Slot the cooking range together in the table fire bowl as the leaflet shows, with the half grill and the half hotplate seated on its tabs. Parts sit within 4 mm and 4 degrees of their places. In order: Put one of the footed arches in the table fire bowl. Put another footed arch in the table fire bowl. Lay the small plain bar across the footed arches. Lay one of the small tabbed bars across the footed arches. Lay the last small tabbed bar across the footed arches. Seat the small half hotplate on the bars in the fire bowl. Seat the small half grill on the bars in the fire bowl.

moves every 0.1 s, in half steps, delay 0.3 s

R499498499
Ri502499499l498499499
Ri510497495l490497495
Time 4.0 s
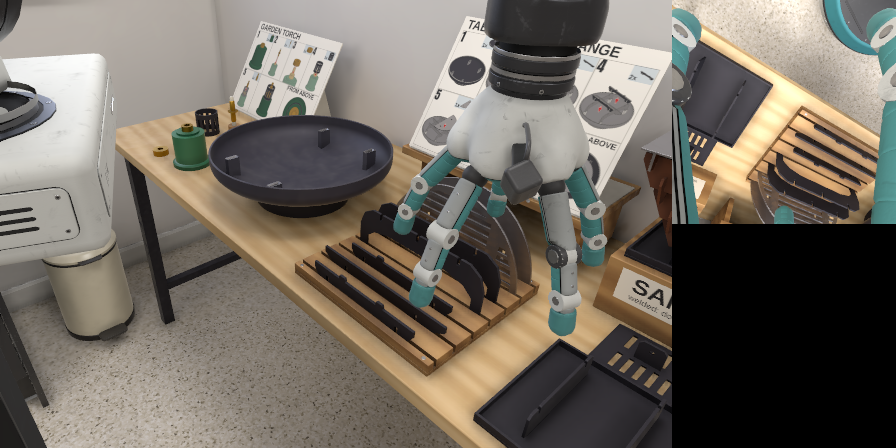C532 R538567344500600500466500594158t500410647i585472647m553573647r447573647l415472647e465434346

Ri519494489l481494489
Ri518494489l482494489
Ri516495489l484495489
Ri512496491l488496491
Ri507498494l493498494
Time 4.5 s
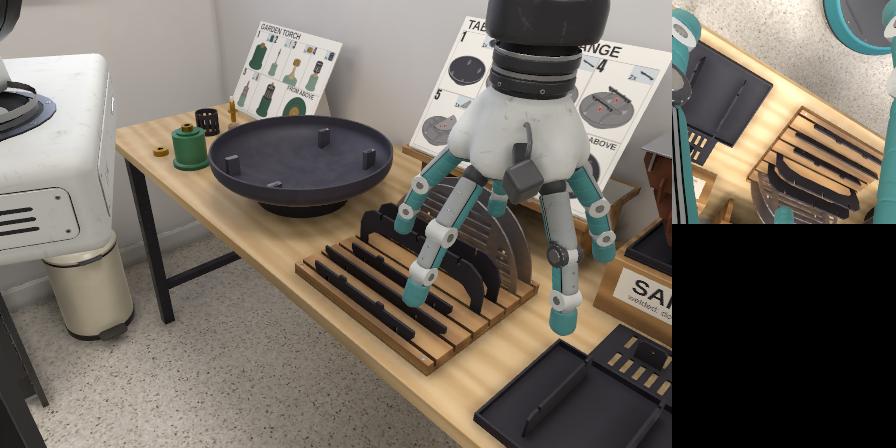C532 R538567344500600500466500594158t500410647i597468641m553573647r447573647l403468641e465434346

Ri504499496l496499496
hold
R496504498
R496516498e500518500
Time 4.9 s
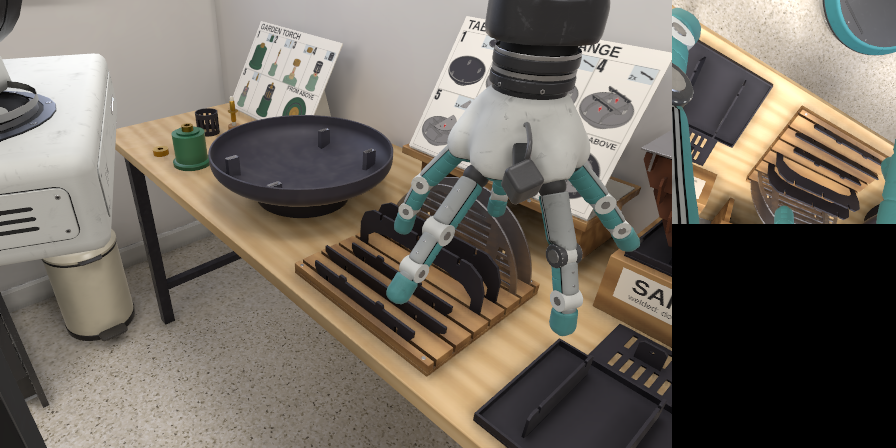C532 R538567344500600500466500594158t500410647i611464631m553573647r447573647l389464631e465434346

R499528499e497532500
R499530499e497534500
R499516499e497520500
hold
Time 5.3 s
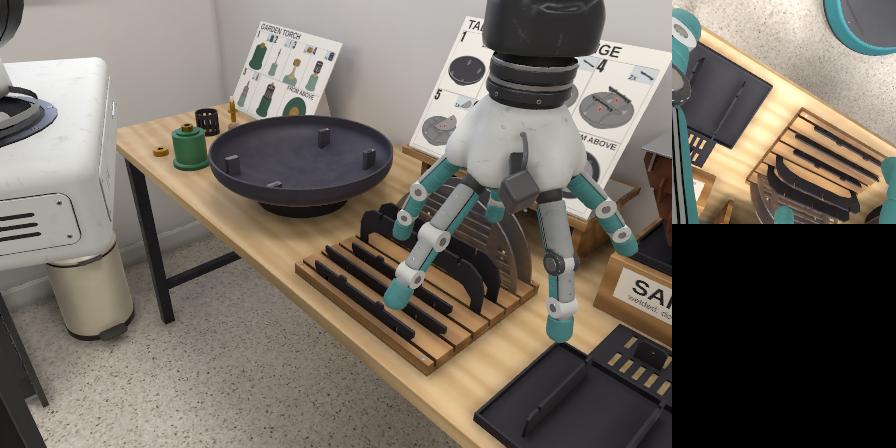C532 R537570344500600500466500594158t500410647i612464629m553573647r447573647l388464629e465435346

hold
hold
hold
hold
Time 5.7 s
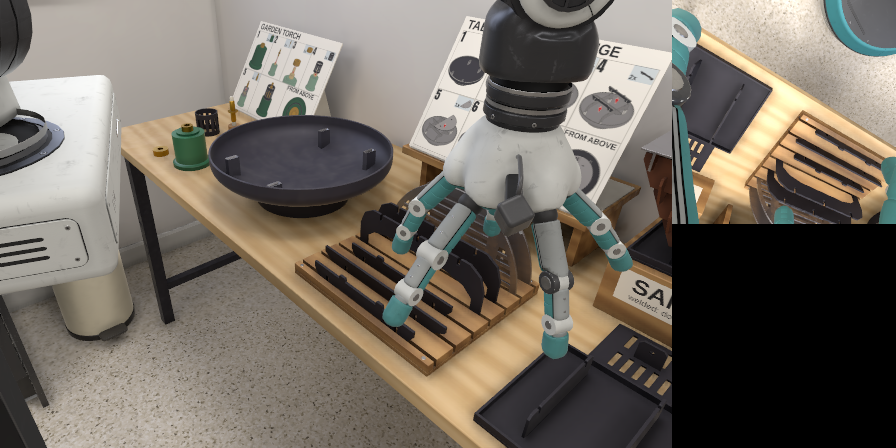C532 R538573344500600500466500594158t500410647i612464629m553573647r447573647l388464629e464440346

B501504504
B504514513
B507527525
B510540537
B512550546
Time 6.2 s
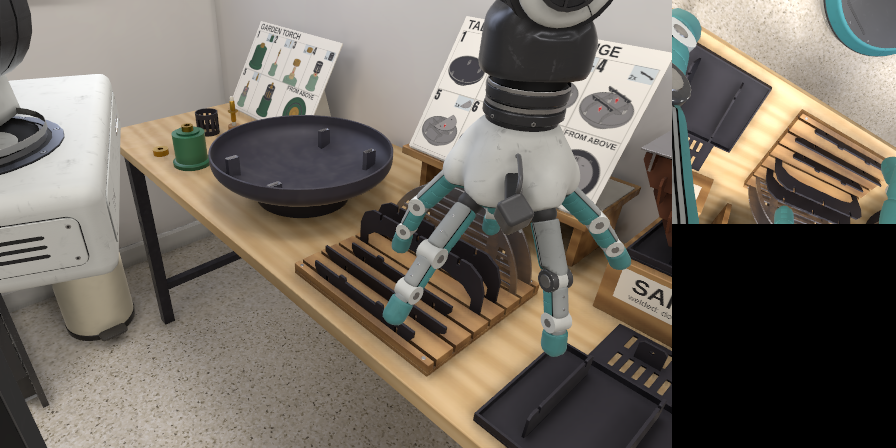C532 R538573345500600500466500594158t500410647i612464629m553573647r447573647l388464629e465440347

B513557553
B513560556
B513560556
B512556553
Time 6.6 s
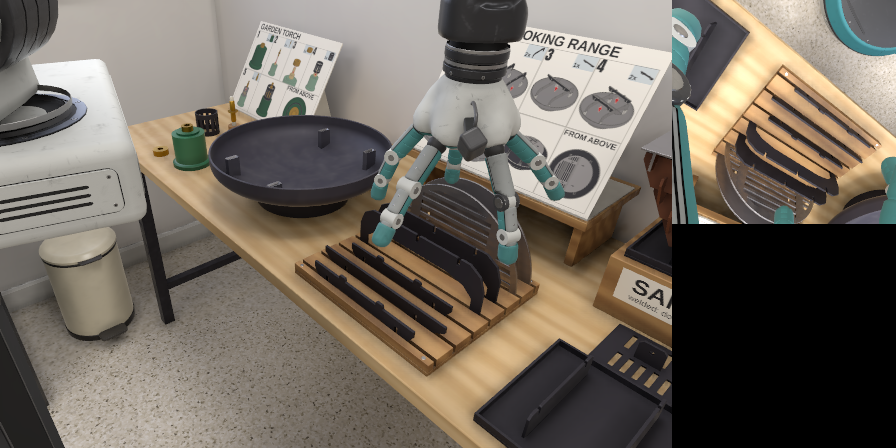C532 R535573373500600500457500590158t500410647i612464629m553573647r447573647l388464629e462440369

B511549547
B509539537
B507527526
B503513513
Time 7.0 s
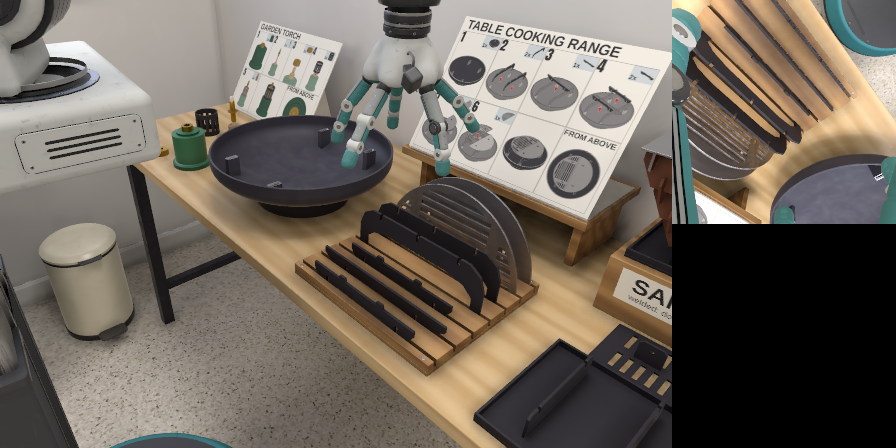C532 R524573419500600500442500582158t500410647i612464629m553573647r447573647l388464629e453440402

hold
hold
hold
hold
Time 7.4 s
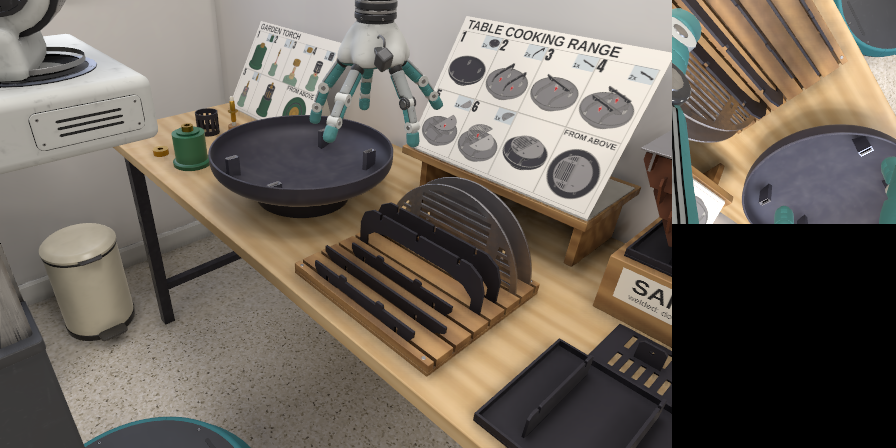C532 R516573441500600499436501577158t500410647i612464629m553573647r447573647l388464629e447440418

hold
hold
hold
R503504497500510497500t500501500
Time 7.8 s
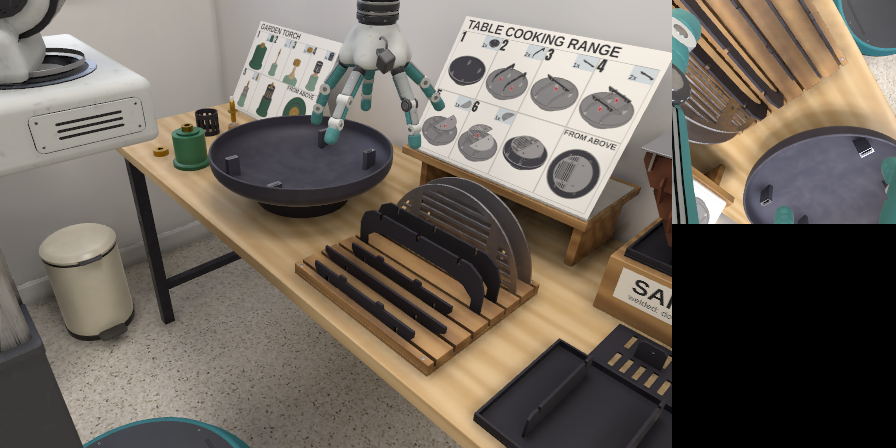C532 R516573440500600500436500577158t500410647i612464629m553573647r447573647l388464629e447440418

R507510496500518494500t500504500m498497500r502497500
R510516496502524493500t500508500m496494500r504494500
R510518496502526493500t500510500m494492500r506492500
R510518496502528493500t500510500m494491500r506491500
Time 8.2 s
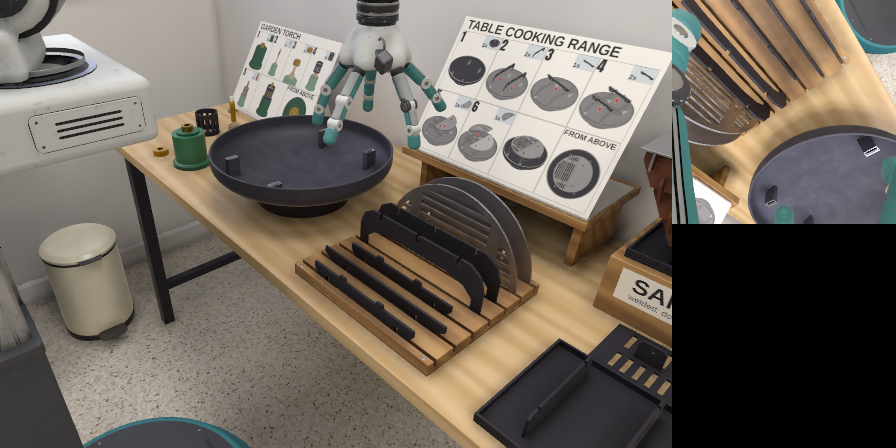C532 R517574441501600500440501580158t500411647i612464629m553573647r447573647l388464629e447440418

R510516496500528492500t500508500m494491500r506491500
R512516495500528492500t500506500m494491500r506491500
R510516496500528492500t500505500m493491500r507491500
R510518496502528493500t500505500m493491500r507491500
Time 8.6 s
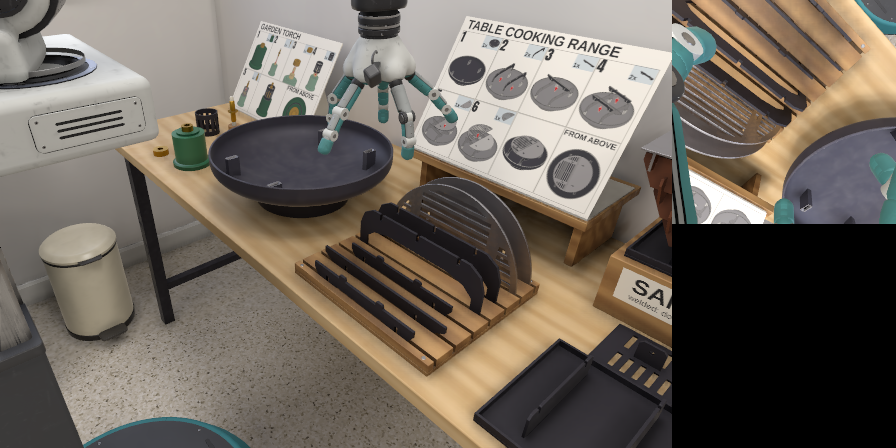C532 R519578440506600500454503589143t500421647i612464629m547564647r453564647l388464629e449441418

R510518496500528492500t500506500m493491500r507491500
R512516495500528492500t500507500m493491500r507491500
R510516496500528492500t500508500m493491500r507491500
R513516496502528490500t500509500m493491500r507491500
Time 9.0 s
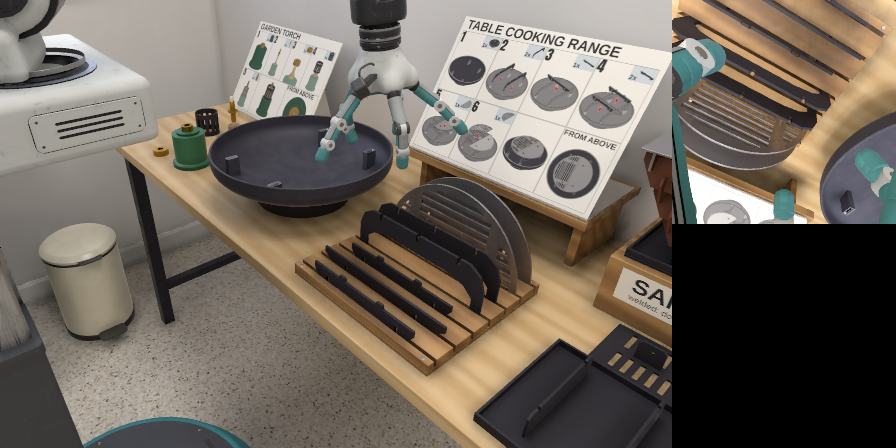C532 R522582440512599498477504597117t500429647i612464629m538552647r462552647l388464629e451442420

R511518498502528493500t500509500m493491500r507491500
R510518496502528493500t500509500m493490500r507490500
R512516495500526492500t500508500m493490500r507490500
R512516495500526492500t500509500m493490500r507490500
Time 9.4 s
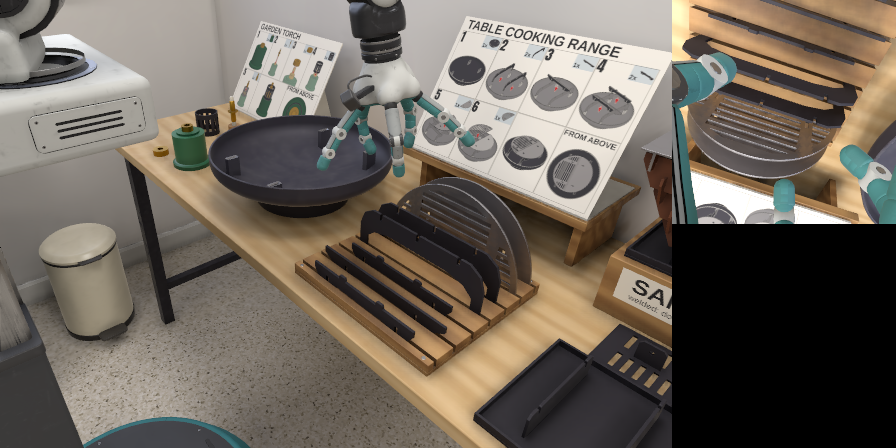C532 R525586439518598496498504600093t500439647i612464629m530542647r470542647l388464629e454444421

R511518498500528492500t500510500m493490500r507490500
R511516498500528492500t500511500m493490500r507490500
R511516498500528492500t500512499m493490499r507490499
R511516498500528492500t500512499m493490499r507490499
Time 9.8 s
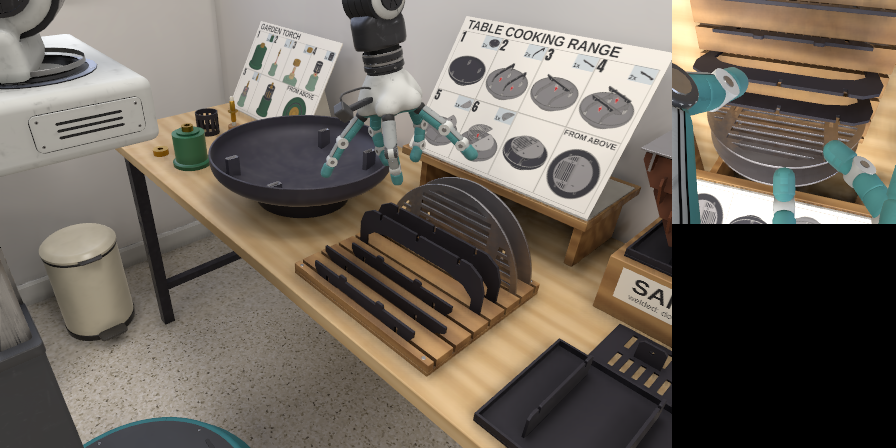C532 R528590438521597492519504598068t500450647i612464629m522531647r478531647l388464629e457447423

R511518498503528492500t500511500m496495500r504495500
R512522495503528492500t500511500m497496500r503496500
R514526495500528492500t500511500m497496500r503496500
R516534497500528492500t500512500
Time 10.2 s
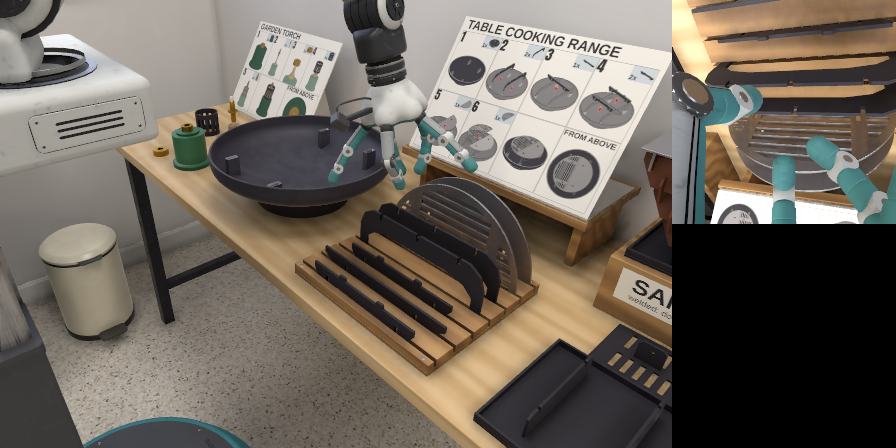C532 R531594438525596488539501592040t500464646i612464629m514520647r486519647l388464629e461450425

R514538498500528492500t500503499m498496499r502496499
R516540497500528492500t500509495i499500502m494491495r506491495l501500502
R516542497502528493500t500502500i501500500m500500499r500500499l499500500
R513538496502524493500t500503499i500500501m499499499r501499499l500500501
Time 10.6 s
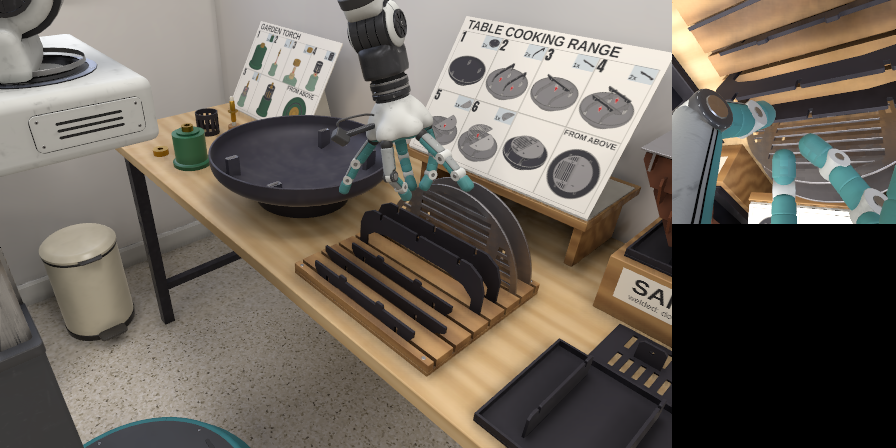C532 R534601437528595483558498582024t500478647i612464629m511516647r489516647l388464629e466454428

R510530496500520494500t500506498i495501504m497496498r503496498l505501504
R506514497t500512493i494502505m493491494r507491494l506502505
R501504499500504497500t500509495i494502505m494493495r506493495l506502505
Rt500494505i504499497m504507504r496507504l496499497
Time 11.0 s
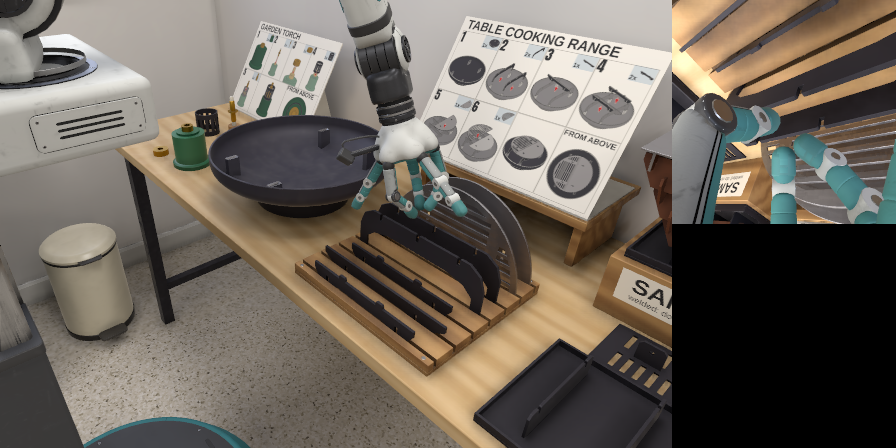C532 R538610437529593478572494569017t500482645i613464629m509512645r491512645l387463629e472462431

Rm505509505
R499502499
R497520500
R497540500501500501500
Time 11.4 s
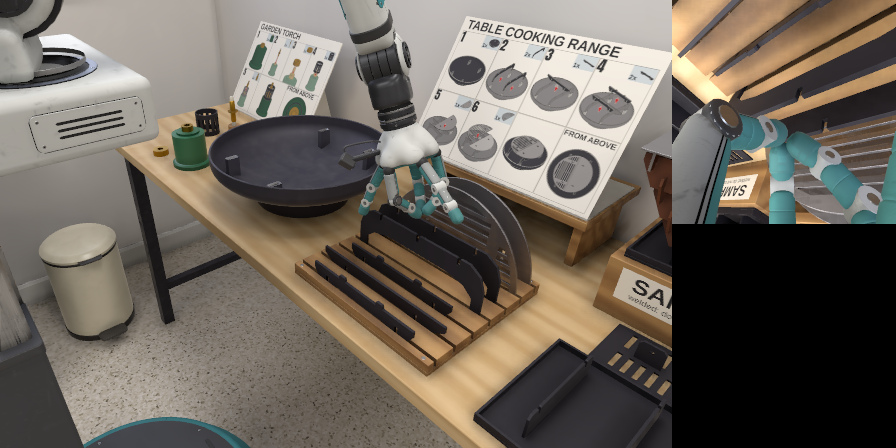C532 R538611437529593477574493567009t500487643i610464632m508509644r492509644l390464632e474464432

R499554501
R500556500
R499550499
R497540497
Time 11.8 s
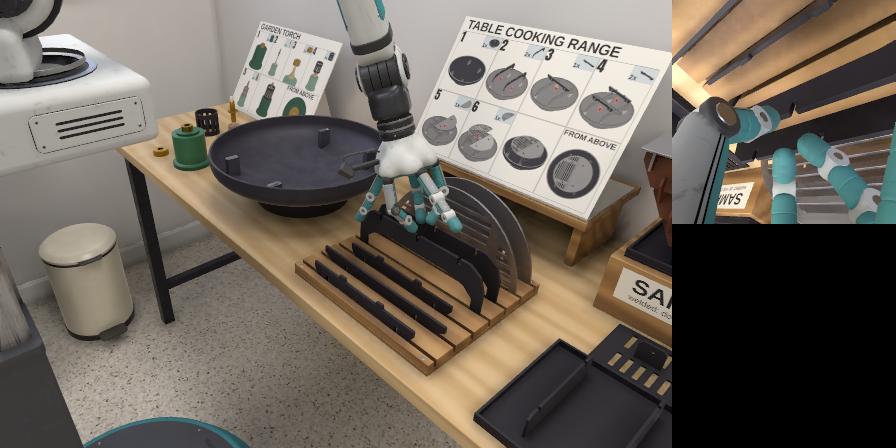C532 R538617437529593477574493566021t500481647i612464630m511515646r489515647l388464630e476467433

R499522499
hold
R497500500
hold
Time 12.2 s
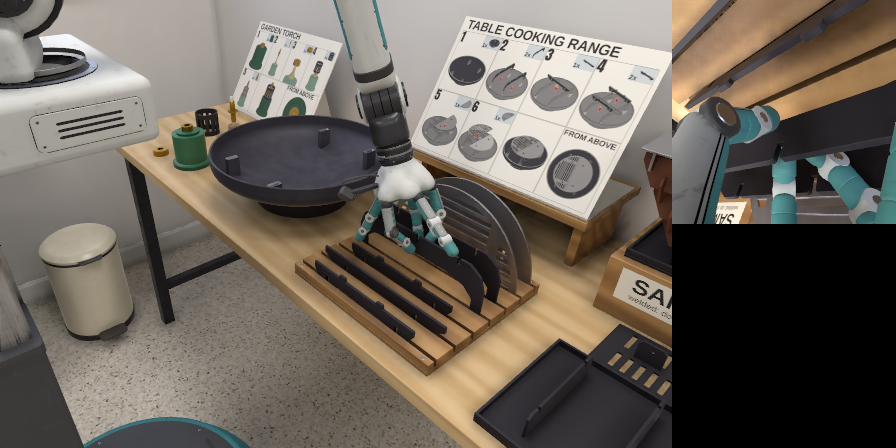C532 R538627437528593477574493566021t500481647i612464630m511515646r489515647l388464630e481476435

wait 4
R497496497
hold
hold
hold
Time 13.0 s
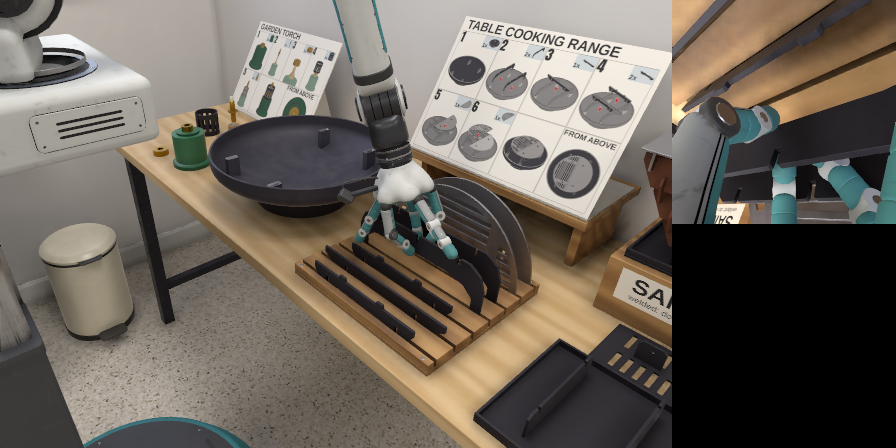C532 R538628437529593478574493567021t500481647i612464630m511515646r489515647l388464630e481477435

Rt500505500m498498501r502497500
Rt500506500m497497501r503496500
Rt500506500m497496500r503495500
Rt500506499m496495499r503495499
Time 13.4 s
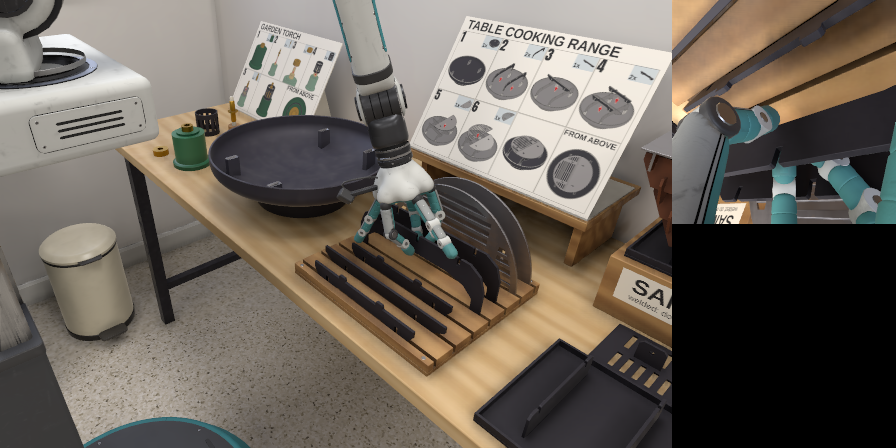C532 R538628437529593478574493567021t500481647i612464630m511515646r489515647l388464630e481476435

Rt500506499m496495499r503495499
Rt500506500m497495500r503495500
Rt500502500m497496500r503496500
Rt500504497m497497497r503497497
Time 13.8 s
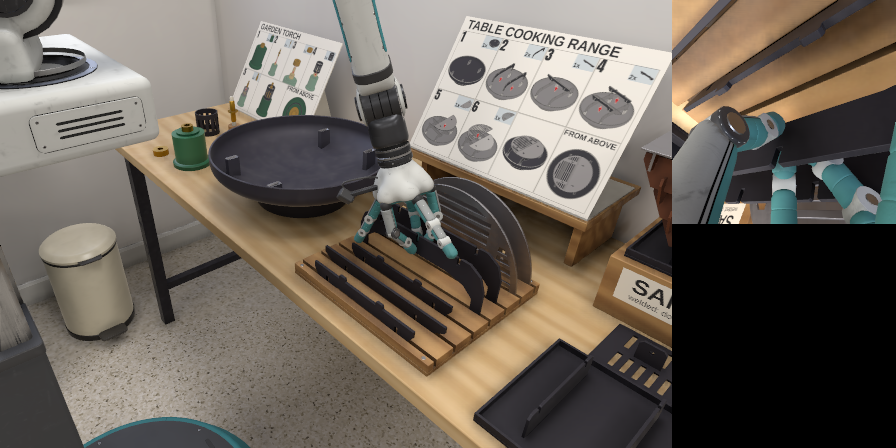C532 R538628437529593478574493567010t500488647i612464630m508511647r492511647l388464630e481476435

Rt500512491i498500502m493491492r507491492l502500502
R500500497t500520486i495501504m489486487r511486487l505501504
Rt500520485i492502506m489485487r512485487l508502506
Rt500519486i494502505m489485488l506502505
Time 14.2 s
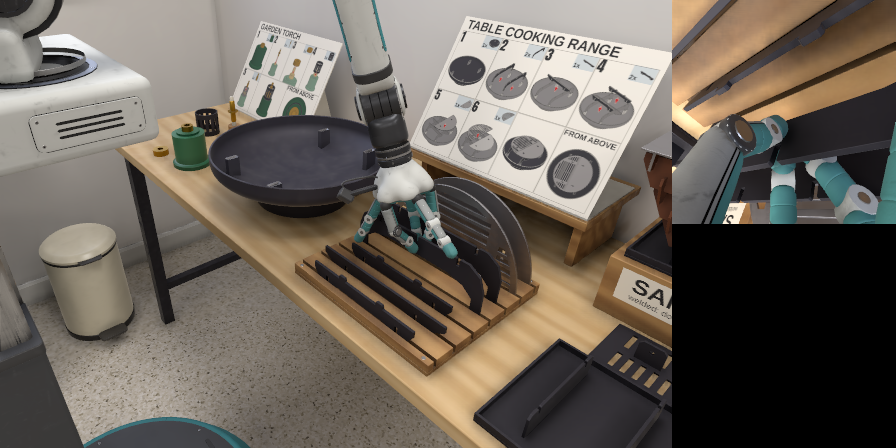C532 R538627437529593478574493567005t500490647i612464630m507509648r493508648l388464630e481476435

Rt500519487i494502505l506502505
Ri494502504l506502504
Ri494502504l506502504
Ri495502503l505502503
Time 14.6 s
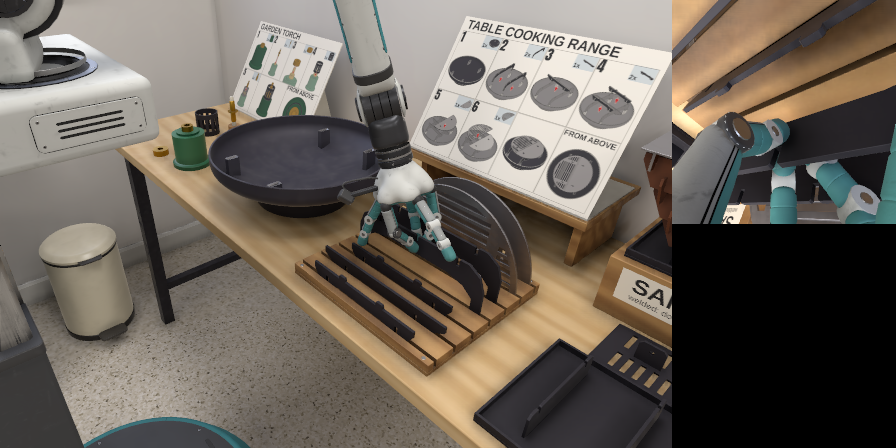C532 R538628437529593478574493567002t500493645i605465635m506508646r494508646l395465636e481477435

Ri494502504m489486489l506502504
R499494499i494502504l506502504
hold
hold
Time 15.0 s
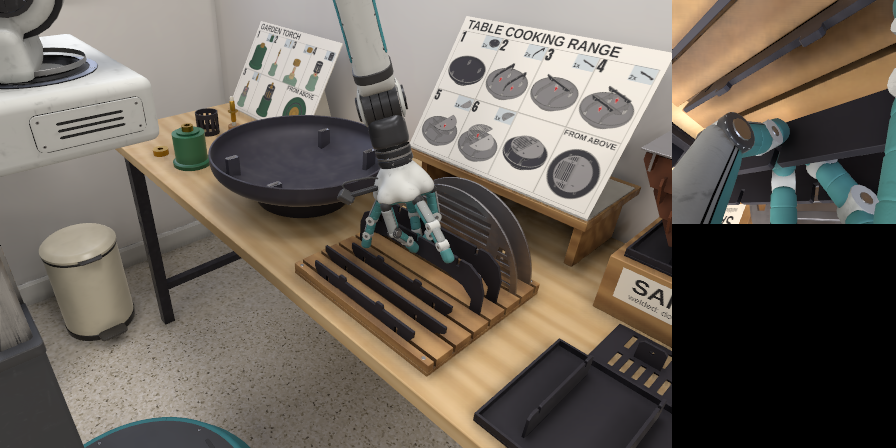C532 R538628437529593478574493567002t500492646i598468640m506508646r494508646l402468640e481476435

hold
R497478500
R497456500
R499436499
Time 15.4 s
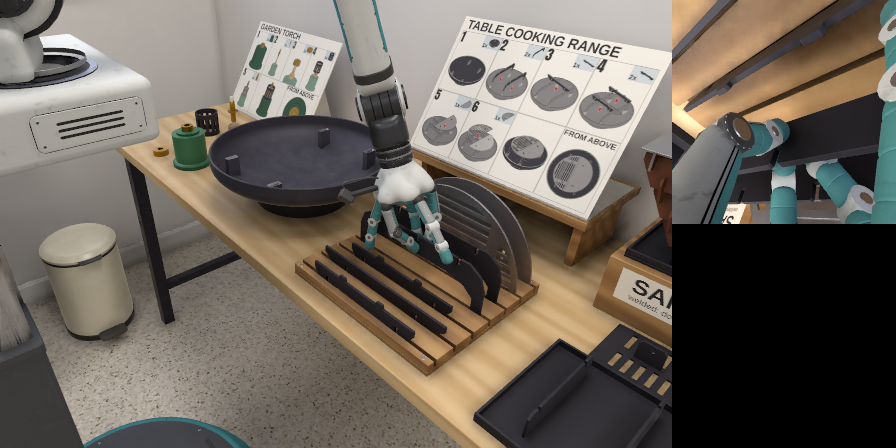C532 R538628437529593478574493566002t500492646i593469644m506508646r494508646l407469644e481476435

R497420500
R497404500
R496394501
R491392511500506500500
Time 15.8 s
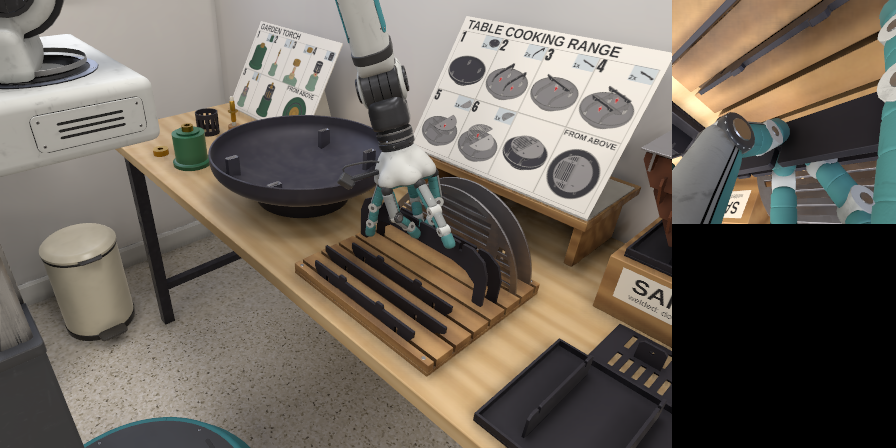C532 R538618437529593478574493567002t500492646i593469644m506508646r494508646l407469644e478470434

R480398526500512500500
R465424551500524500500
R451454571499532501500
R445478582499536501500
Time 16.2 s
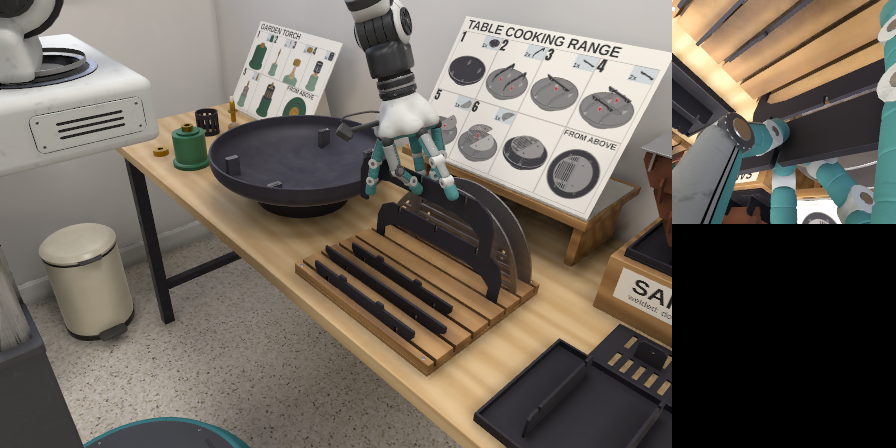C532 R537599438529593477575493565002t500492646i593469644m506508646r494508646l407469644e467456430

R442490582500538500500
R442494582501540501500
R443494581501540501500
R443496581501538501500
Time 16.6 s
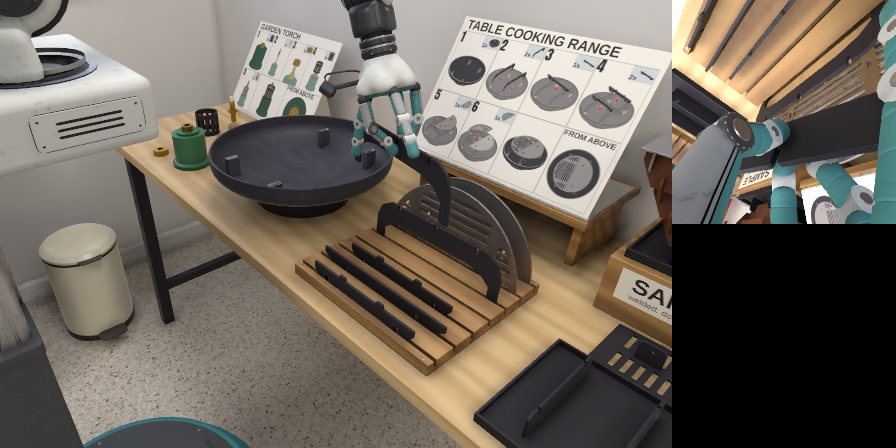C532 R528588452523593471587493548002t500492646i593470644m506508646r494508646l407469644e458451435

R442496579500538500500
R443494581500538500500
R443496581501538501500
R445496579501538501500
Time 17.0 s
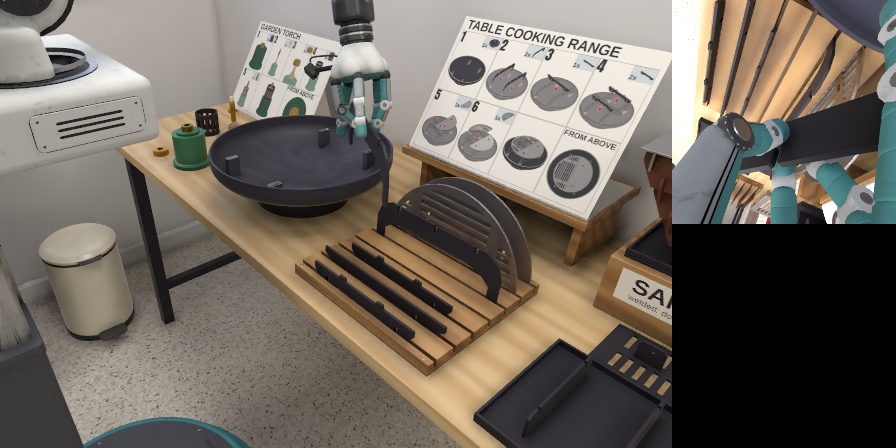C532 R514588472512593466598493518002t500492646i593470644m506508646r494508646l407469644e455454445

R443496578501538501500
R442496579501538501500
R442498582501538501500
R442500582501538501500
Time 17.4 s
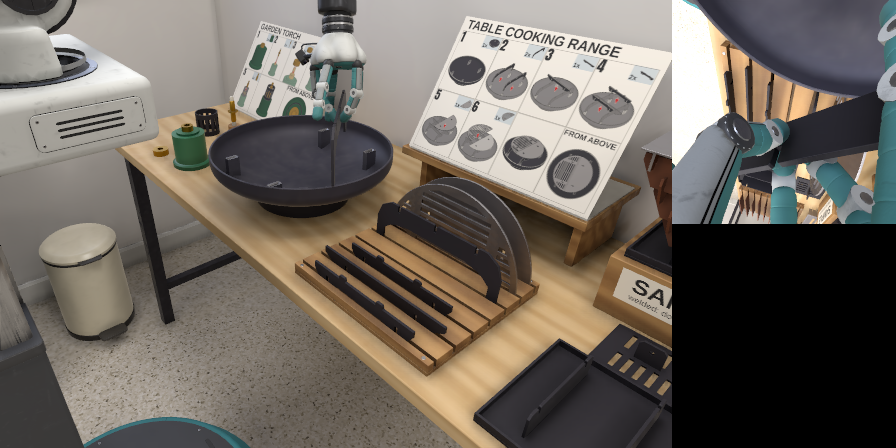C532 R502588489502593464599494489002t500492646i593470644m506508646r494508646l407469644e452459454

R440502583501538501500
R440502583501538501500
R440502586500538500500
R442502585500538500500
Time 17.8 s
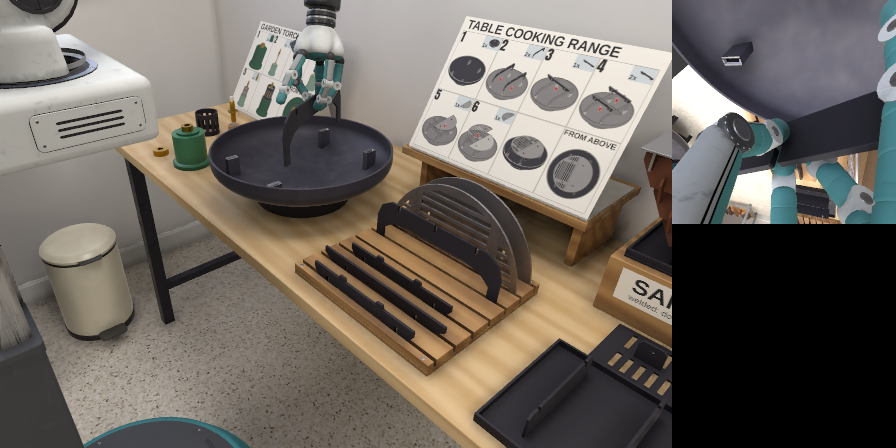C532 R489588508491593465592494462002t500492646i593470644m506508646r494508646l407469644e450465463

R442504582501536501500
R448516571503532500500
R459530556503526500500
R477538531501516501500
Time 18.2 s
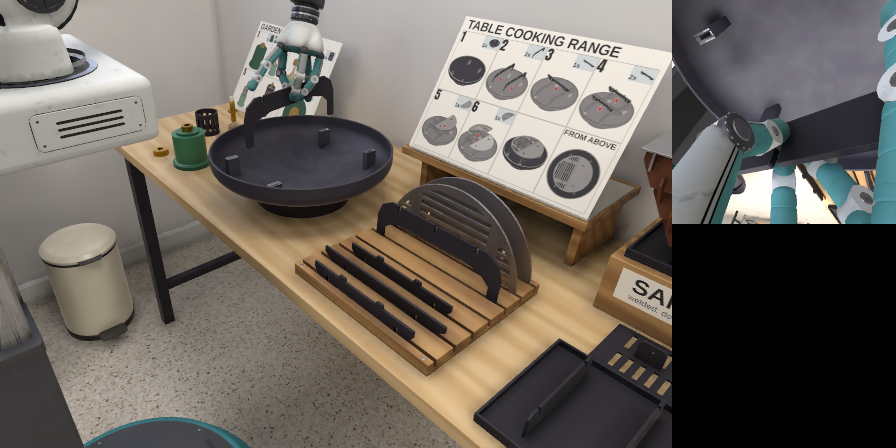C532 R476590527482593468578494437002t500492646i593469644m506508646r494508646l407469644e447473471

R492538510
R500522497
R502504496t501519487m490486490r512485487
R500494497501500499500
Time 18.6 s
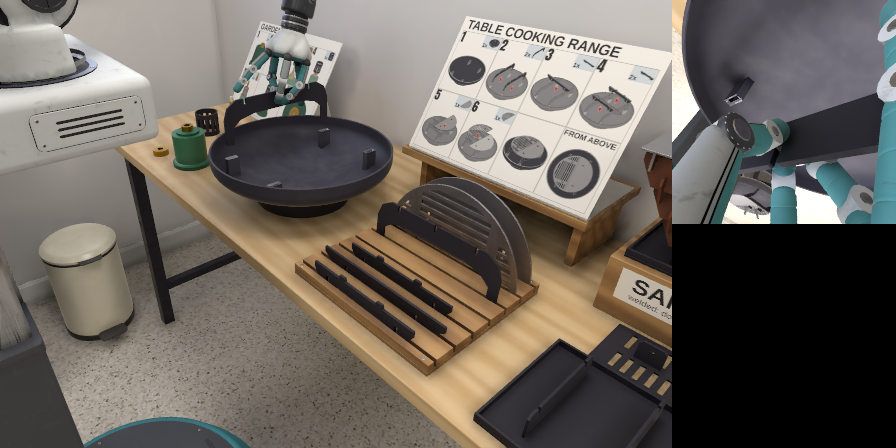C532 R468597538476593472567495426002t500492646i593469644m506508646r494508646l407469644e445482478

hold
R500496497
R500500497501502499500
R501502499
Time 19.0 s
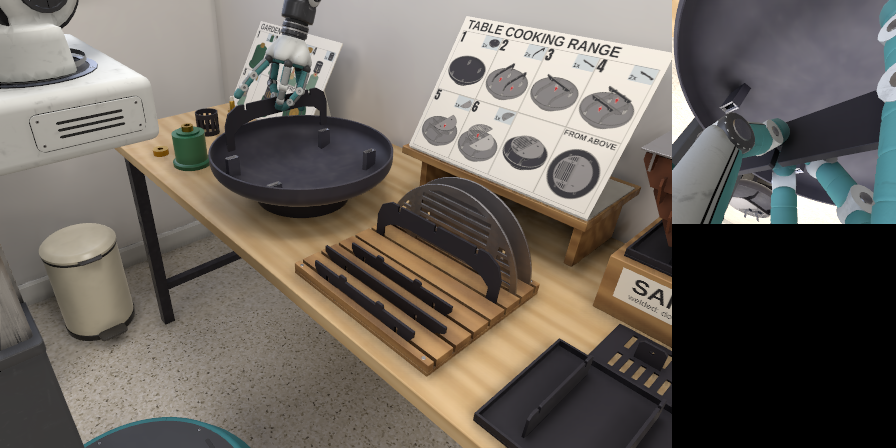C532 R469599538477593473567495426002t500492646i593469644m506508646r494508646l407469644e445484479

R501502499501504499500
R501504499
R499504499501502499500
R499504499
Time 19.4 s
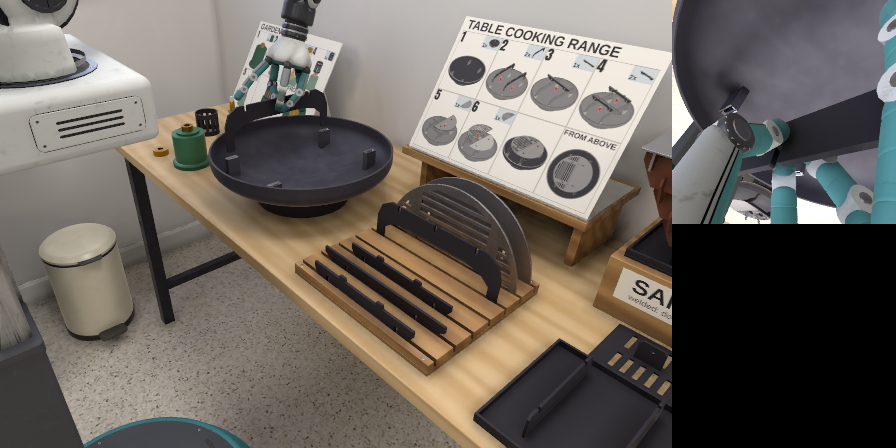C532 R469600538477594473566495425002t500492646i593470644m506508646r494508646l407469644e445484479

R500504497
R501506499
R501506499
R500506497
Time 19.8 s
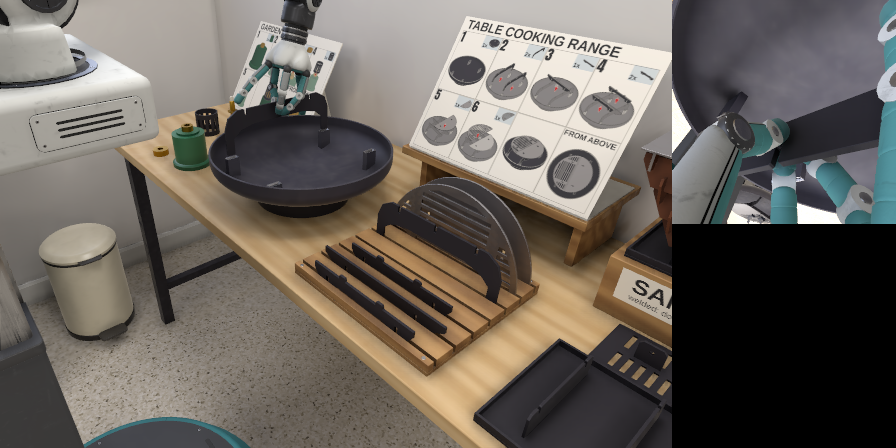C532 R469602539477594474565495424002t500492646i593469644m506508646r494508646l407469644e446485479

R499506496
R500506497501500501500
R500506497
R502504496
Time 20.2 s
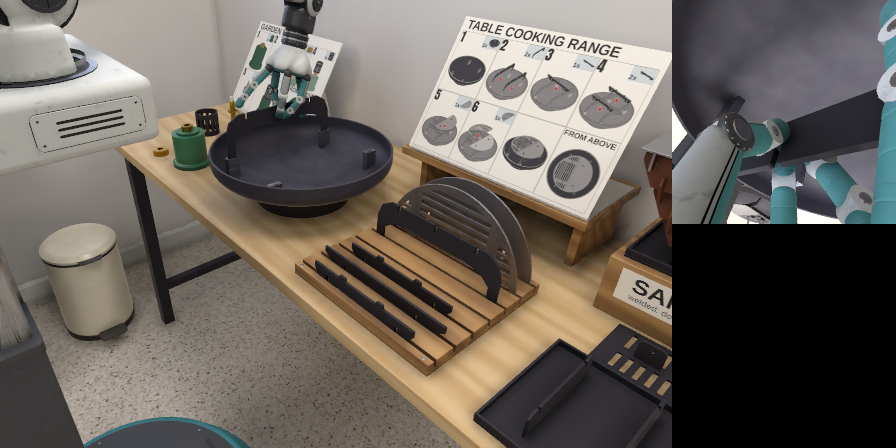C532 R469604539477594474565495424002t500492646i593469644m506508646r494508646l407469644e446486480

R500504497
R500506497
R500506497
R500504497
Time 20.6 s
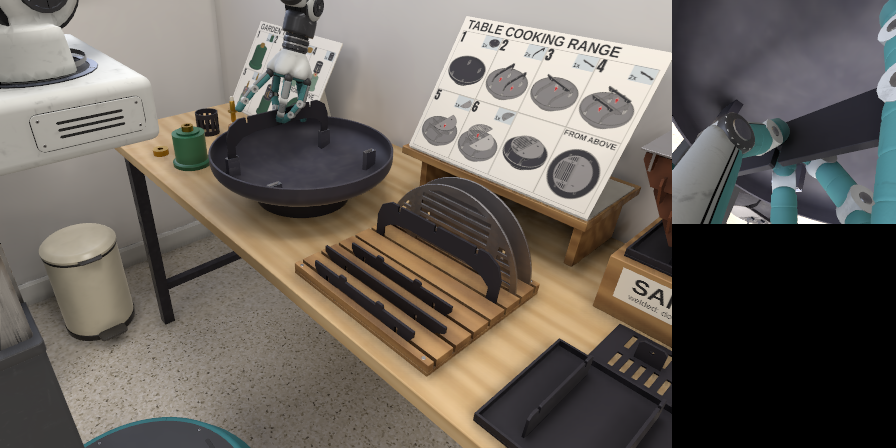C532 R469607539477594475565495424002t500492646i593469644m506508646r494508646l407469644e446488480

R500504497
R500506497
R500506497t501519487m489487489r511484487
R500504497t501519487
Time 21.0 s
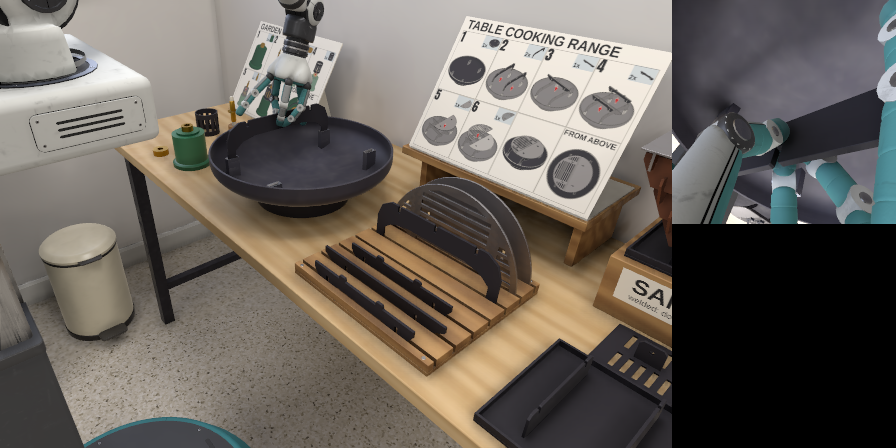C532 R469609538477594475565495424002t500492646i593470644m506508646r494508646l407469644e447489480

Rt501519487
Rt501519487m490487490r512484487
Rt501519487
R500500497t501519487
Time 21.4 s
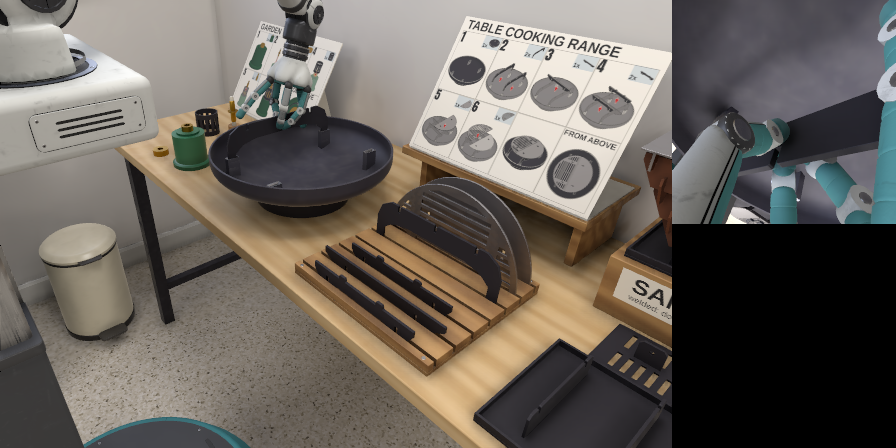C532 R469611538477594475565495424002t500492646i593469644m506508646r494508646l407469644e447491481

R500494497t501519487
Rt501519487
Rt501519487
Rt501519487
Rt501519487
Rt501519487
Rt501519487
Rt501519487
Rt500518487m491488490r511485487
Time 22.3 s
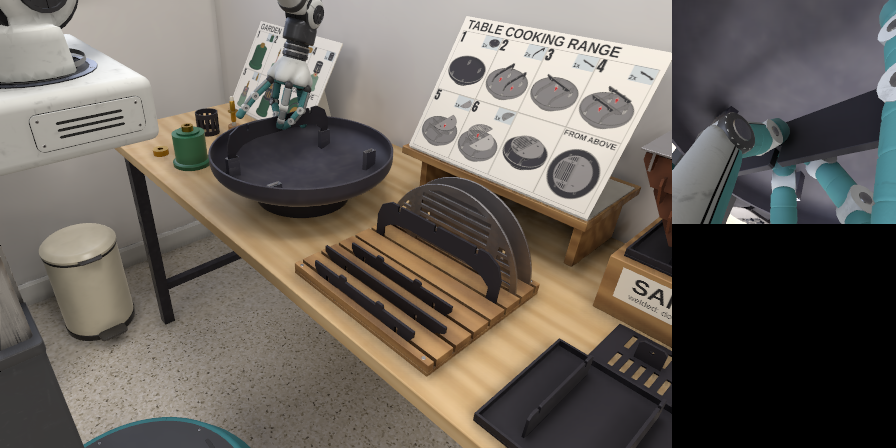C532 R469611538477594475565495424002t500492646i593469644m506508646r494508646l407469644e447491481

R500498497t500509495m496494496r505492495
R500502497t500499500m501500500r499500500
Rm502500500r498500500
Rm502500500r498501500
Rt500500499m501501499
Rt500499499r499501499
Rt500494500i502499499m503504500r497504500l498499499
Rt500490500i510497493m504507500r496507500l490497493
